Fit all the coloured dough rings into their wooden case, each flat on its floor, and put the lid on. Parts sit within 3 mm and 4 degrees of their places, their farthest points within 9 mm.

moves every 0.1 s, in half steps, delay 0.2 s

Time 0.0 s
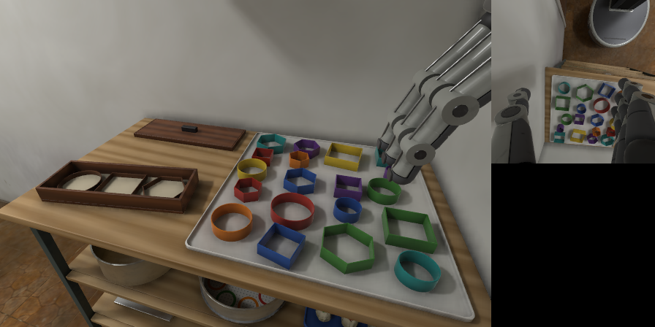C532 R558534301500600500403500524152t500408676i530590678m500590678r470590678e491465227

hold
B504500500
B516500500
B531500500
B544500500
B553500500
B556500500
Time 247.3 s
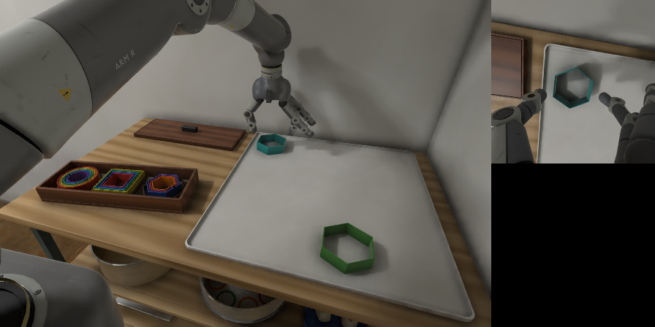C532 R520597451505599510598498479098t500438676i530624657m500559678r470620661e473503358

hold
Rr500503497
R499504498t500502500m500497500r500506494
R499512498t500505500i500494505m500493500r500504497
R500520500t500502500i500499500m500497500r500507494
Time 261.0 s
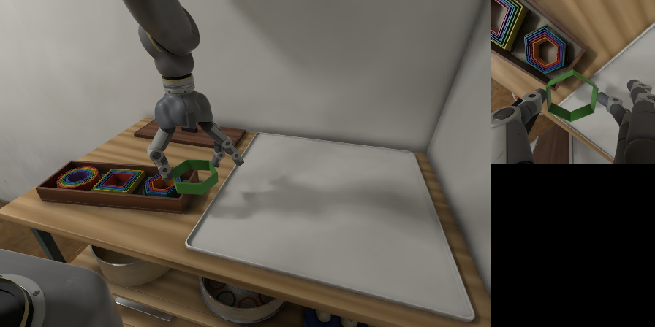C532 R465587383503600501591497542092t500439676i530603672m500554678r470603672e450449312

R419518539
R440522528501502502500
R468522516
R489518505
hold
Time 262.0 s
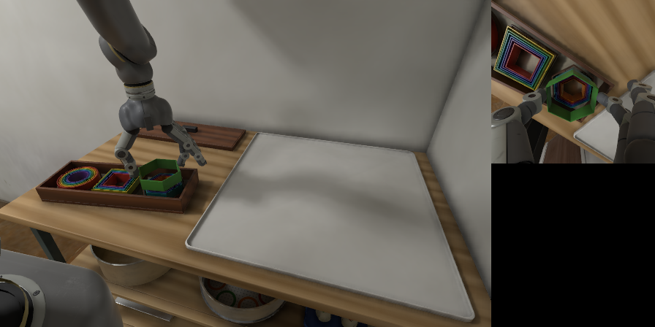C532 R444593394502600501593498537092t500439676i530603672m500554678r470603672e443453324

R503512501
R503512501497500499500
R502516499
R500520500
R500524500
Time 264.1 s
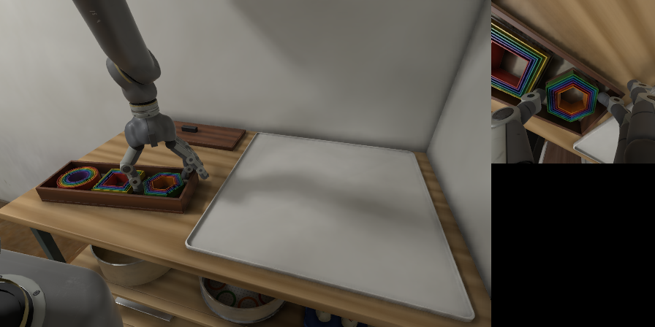C532 R445603394504600498593497537099t500436676i530603672m500558678r470603672e442459332

Ri500517488r500517488
R502498499i500512491r500512491
R502488499i500508494
R500476500t500505500i500505496m500496500r500506495
R499456507t500512500m500488500
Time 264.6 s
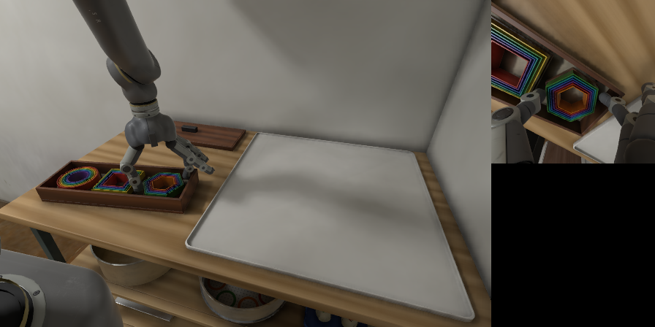C532 R445603394504600498593497537100t500437676i530621660m500560678r470619662e442459331

R500442518502502499500
R501446546504510500500t500509500m500490500
R502458578506518504500t500506500
R502476596506522504500t500503500
R502488600508524503500t500499500m500499500e505532545
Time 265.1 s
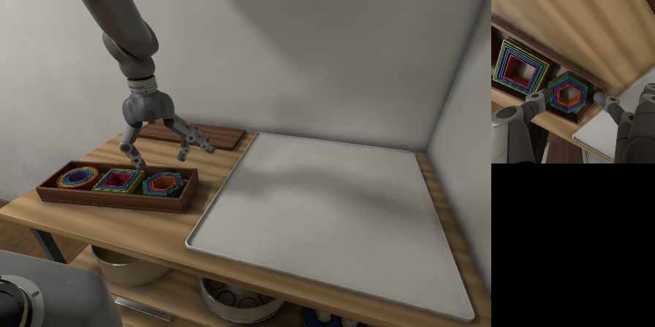C532 R445590401503600501595496532077t500448676i530623658m500548678r470623658e442455326

R500494601510524502500t500502499i500500499m500494499r500499500e502536548
R502496600512524501500t500502500i500502498m500499500r500501499e495538547
R502498600511526499500t500504500i500501499m500496500r500501499e491540548
R502500600513526498500t500502500m500502500
R502502600513524498500i500505496r500504496
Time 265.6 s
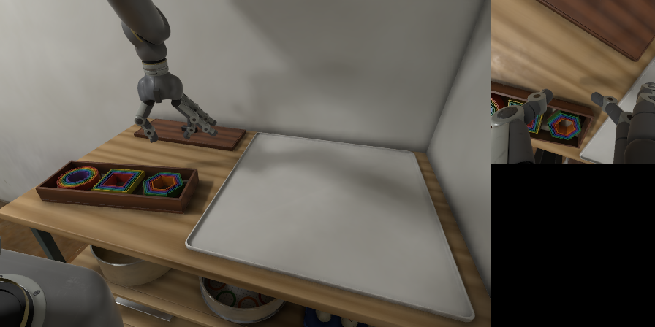C532 R445587429502600508600497509071t500450676i530621661m500544678r470621661e442464339

R502504600513524498500
R502506600513524498500i500503497r500504496
R502508600513524498500
R501512598513524498500
R503516597512524496500
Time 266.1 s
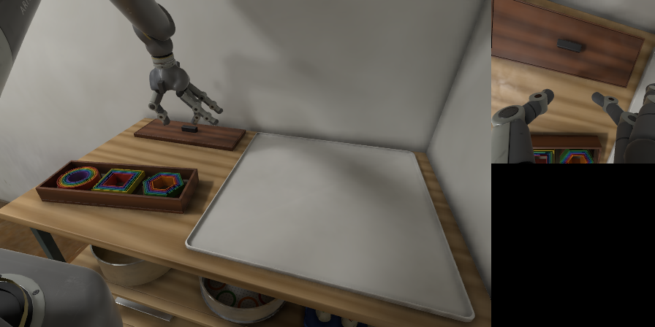C532 R446588457507599516599496485071t500452676i530625657m500546678r470621660e438480353

R500526588510518497500
R500536570506512499500
R502536539
R502528517
R502512504
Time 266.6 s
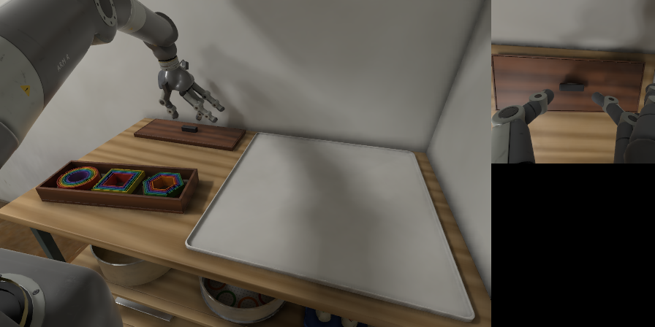C532 R446595479511597520595495468071t500452676i530624657m500546678r470621660e435507367

R500504500502500499500
R500500500
hold
R502500499r500503497
R502508499t500505500i500498501m500493500r500502498
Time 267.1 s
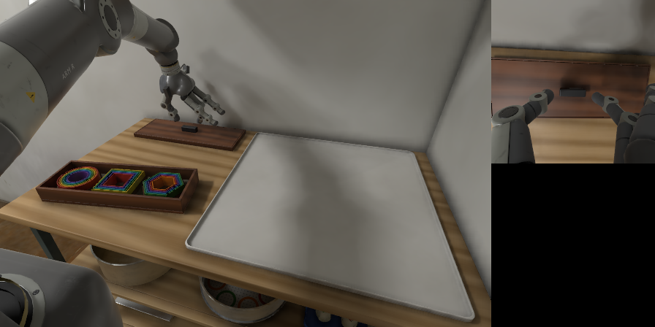C532 R446598480512597521595495468071t500452676i530624657m500546678r470621660e435511369

R502518499t500502500i500501500m500498500r500503497
R499526498t500507500i500498502m500490499r500502498
R499528498t500501500i500502499m500501500r500503497
R500526500t500499500
R500520500t500498500r500503497
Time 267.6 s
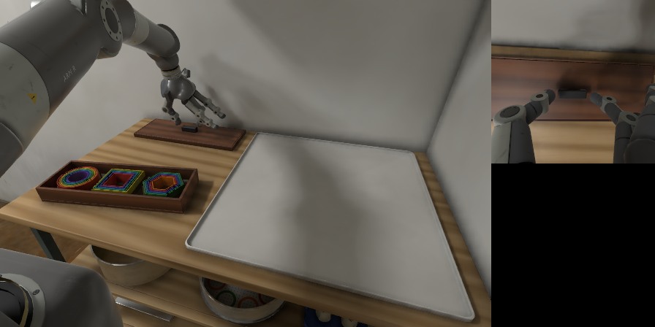C532 R446602480512597521595495468061t500456676i530624658m500540678r470620661e435512369

R500510500
Rr500503497
Rr500506494
Rt500508500m500492500
Rt500502500m500497500r500507494
Rt500508499i500497503m500488498r500504497
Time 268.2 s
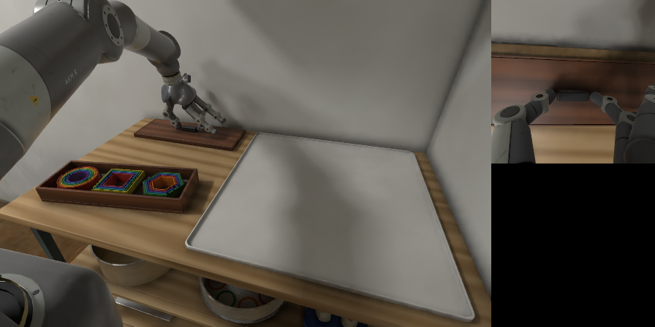C532 R446605480512597521595495468065t500455676i530625657m500543678r470618663e435514369

Rt500513497i500493506m500480495r500499500
Rt500518496i500491508m500473493r500494505
R500500500i500492507m500475493r500492506
R500494500t500519496i500492506m500474493r500492506
R500482500i500492506r500492506
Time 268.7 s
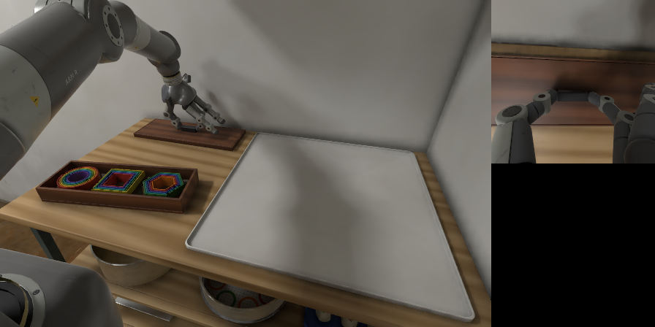C532 R446606480512597521595495468055t500459675i530620661m500537677r470619662e435514369

R499462498i500494504r500492505
R498440496r500492505
R494428479500498500500i500499500m500473493r500496502
R483424455498496501500r500495503
R473430431497494499500
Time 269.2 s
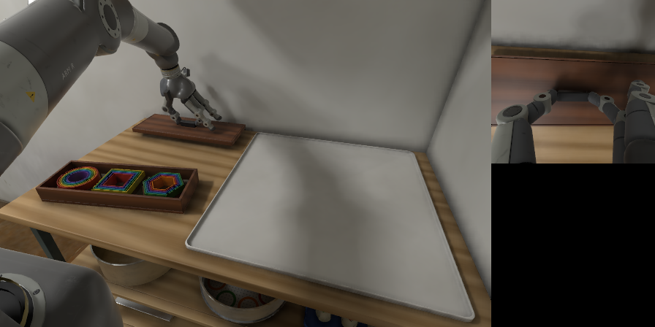C532 R446598480512597521595495468054t500460675i530606671m500537677r470606671e434510368

R468450415496494500500r500495503e489392443
R466470407496494500500e492404441
R464480404496494500500
R462486400496494500500
R461490398493496499500
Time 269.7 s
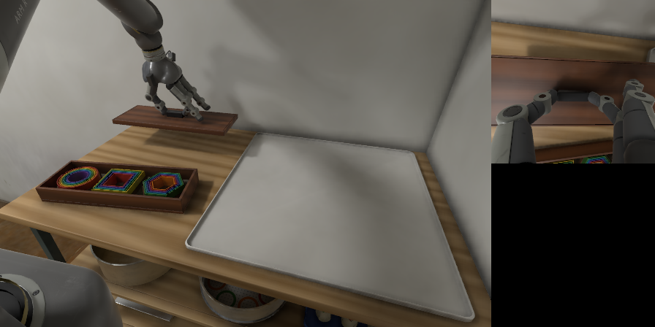C532 R439583461511597520596495473054t500460675i530602674m500537678r470601674e431481354

R462492400493496499500
R462494400496494500500
R461498398496494500500
R464500399493494499500
R463502402493494499500
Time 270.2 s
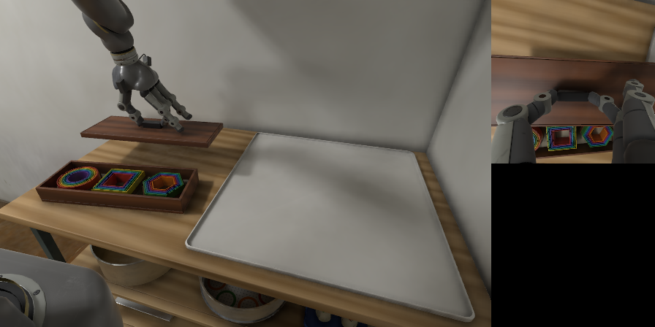C532 R428581433510598518597494478054t500460675i530602674m500537678r470600675e427462336

R462506400496494500500
R465514406496494500500
R471524416
R478530439496498500500
R487530466
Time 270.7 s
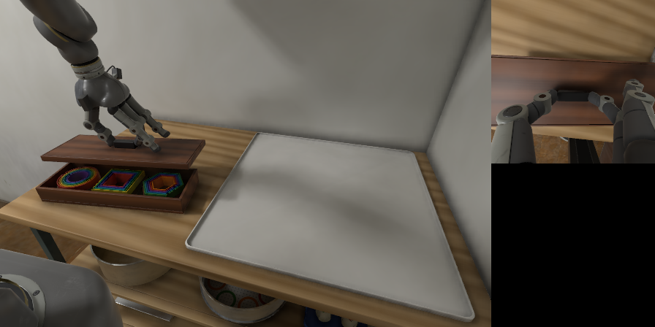C532 R418583406509598515599493484054t500460675i530602674m500537678r470600675e424452320

R495522489
R499512498
hold
hold
hold
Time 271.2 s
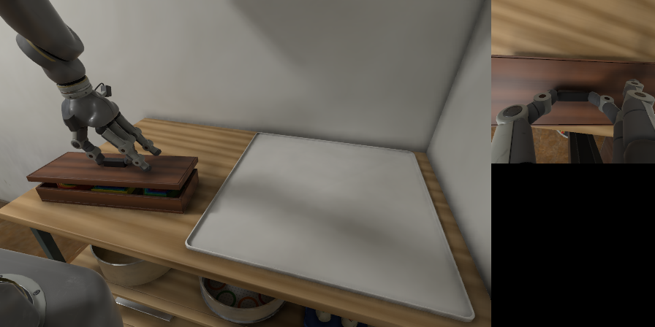C532 R415590397509599513599493485054t500460675i530602674m500537678r470600675e423452319

R501504502499500498500
R499510503
R498514501
R502512499
R504506498
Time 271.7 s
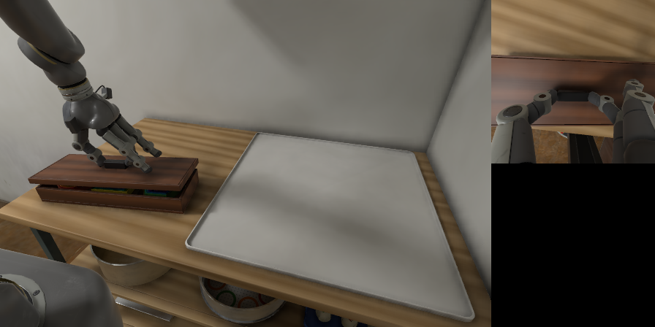C532 R415591397510599513599492485054t500460675i530602674m500537678r470600675e422452320

R505502497
R504502495
R504502495499500503500
R504504494
R502504495502502504500
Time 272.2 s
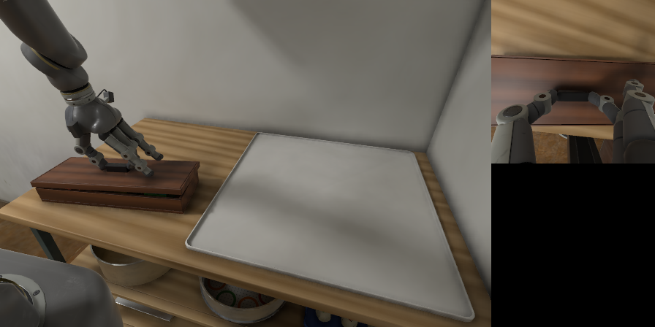C532 R416593397510599513599492485054t500460675i530602674m500537678r470600675e422453321

R499502494
R499500494
R498502496504498500500
R498504496508500498500
R499504494508500498500
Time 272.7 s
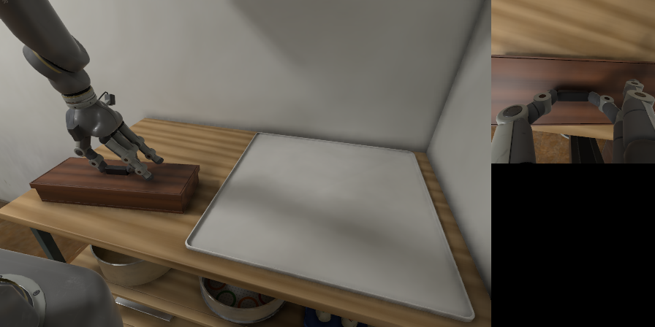C532 R416594395508599514599494485054t500460675i530602674m500537678r470600675e423453321

R498504496508500498500
R499504498506500499500
R499504498506500499500
R500504500
R502504499
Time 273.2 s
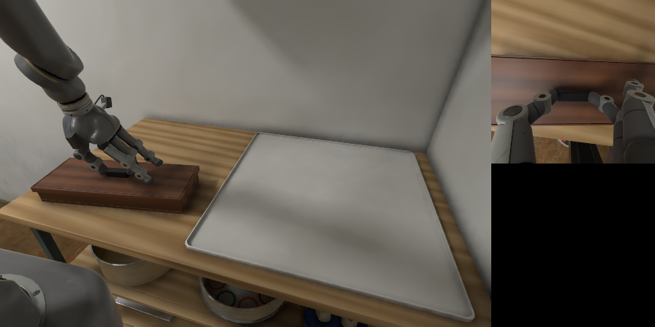C532 R416596395509597521599494484054t500460675i530602674m500537678r470600675e421452319

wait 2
Rt500509498i500503498m500486497
Rt500501500i500501500m500499500
R500502500t500498500m500501500
R500500500t500497500m500503500
Rt500496500m500503500
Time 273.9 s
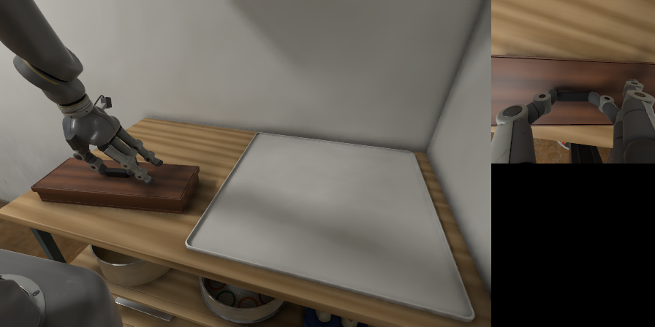C532 R416596395509597522599495484056t500459675i530601674m500538678r470600675e420452319

R502498499t500495500i500507496m500505500r500507496
R500490500t500494500i500513491r500514491
R500480500t500496500i500511492r500518488
R500462500t500498500i500510493r500517488
R502446495t500496500i500511491m500504500r500511491
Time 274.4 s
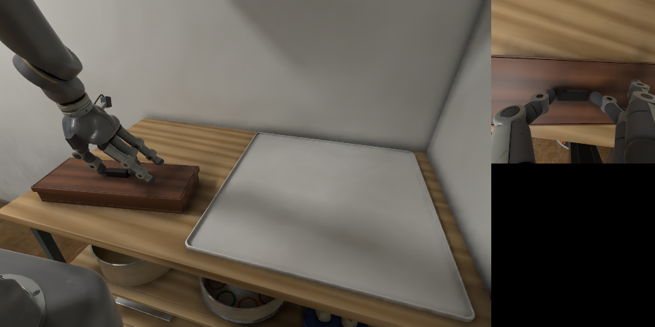C532 R416595395509597522599494484065t500455675i530607671m500543678r470605672e420452318

R503434480t500493500i500510492m500508500r500507494
R507432461r500505496
R511444438
R514460426i500504496
R513466428
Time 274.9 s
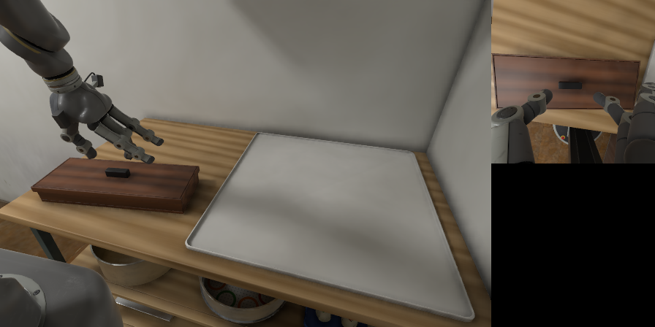C532 R416581391509597522599494484078t500448675i530621660m500550678r470621660e425445305

R511466443
R508472462i500504496
R502482479i500503497
R500494491
hold
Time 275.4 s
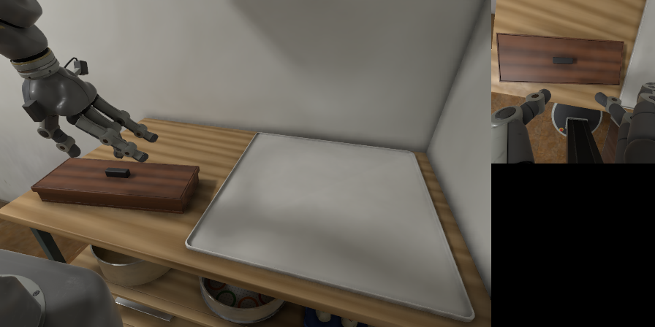C532 R419570374509597523599495484082t500446675i530621660m500552678r470625657e433441285

hold
Ri500503497
hold
hold
Ri500503497
hold
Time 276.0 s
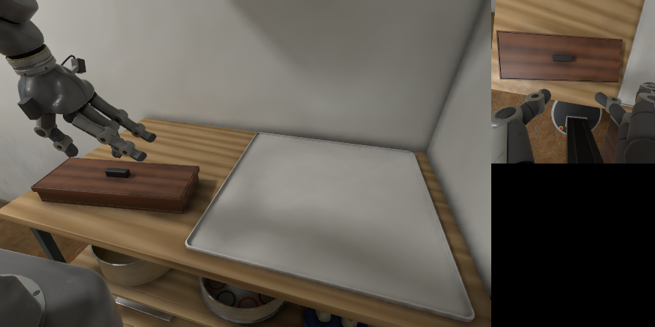C532 R419570373509597522599494484082t500446675i530619662m500552678r470625657e434441284

Ri500503497
Ri500503497
Ri500503497
hold
Ri500505496
Ri500506495
hold
Ri500505496
Ri500505496
